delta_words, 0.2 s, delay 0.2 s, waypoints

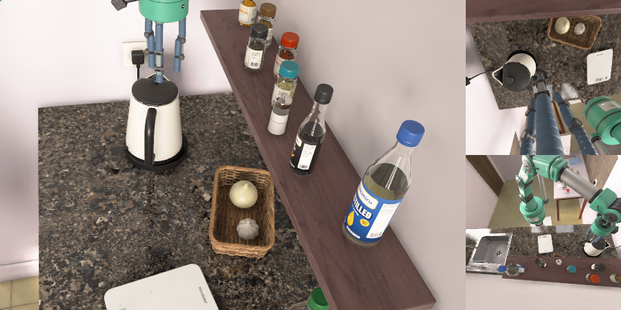R -85 629 904, 0 100 -1, 80 -1 -59, 50. Camera 978, 8 70 71, 99 -11 0

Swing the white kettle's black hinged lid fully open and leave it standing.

R left 30 down 50 away 80 tipaway 1
